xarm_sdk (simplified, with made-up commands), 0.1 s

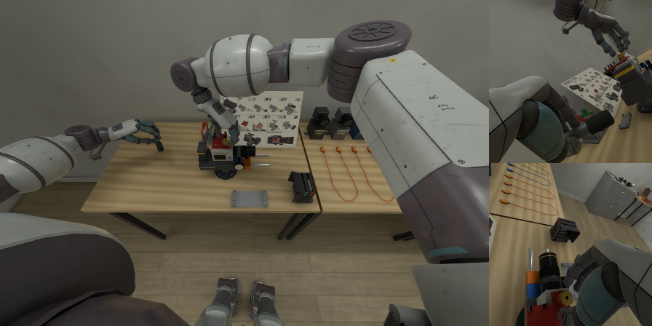R 557 156 242, 4 9 -100, -45 -89 -10, 36, tips 21 30 153, 34 86 155, 10 87 154. L 590 515 156, 40 -50 -77, -47 61 -64, 14, tips 22 -39 153, 34 -73 155, 9 -74 154. Base. Head 8 54. Camera 100 11 718, 58 8 -81, 14 -99 0
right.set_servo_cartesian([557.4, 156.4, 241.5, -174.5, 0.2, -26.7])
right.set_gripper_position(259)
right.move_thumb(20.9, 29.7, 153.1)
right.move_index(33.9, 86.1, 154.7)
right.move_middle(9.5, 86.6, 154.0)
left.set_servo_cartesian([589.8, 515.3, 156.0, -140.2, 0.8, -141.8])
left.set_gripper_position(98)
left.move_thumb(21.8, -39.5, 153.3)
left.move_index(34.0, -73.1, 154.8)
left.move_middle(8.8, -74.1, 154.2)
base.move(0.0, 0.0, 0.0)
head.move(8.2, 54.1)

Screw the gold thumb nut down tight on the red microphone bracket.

right.set_servo_cartesian([558.7, 155.4, 231.3, -174.5, -0.5, -22.9])
right.set_gripper_position(261)
right.move_thumb(21.0, 29.5, 153.1)
right.move_index(33.9, 85.7, 154.7)
right.move_middle(9.5, 85.8, 153.9)
left.set_servo_cartesian([590.1, 515.3, 156.2, -140.3, 0.8, -141.8])
left.set_gripper_position(0)
left.move_thumb(23.7, -57.5, 148.1)
left.move_index(32.4, -64.1, 151.8)
left.move_middle(8.3, -65.6, 150.6)
